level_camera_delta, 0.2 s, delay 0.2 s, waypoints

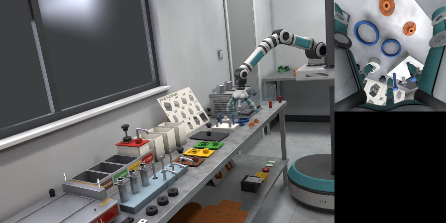R 425 520 2076, -12 99 0, -78 -10 -62, 155, tips 0 -122 125, 110 -35 131, 34 46 146, -45 62 148, -54 -18 146. Base. Camera 616, -3 21 98, 99 14 0

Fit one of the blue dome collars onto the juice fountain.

R500512499500500500502t500500500i501500499m500500500r498504499l500500500 B500500500
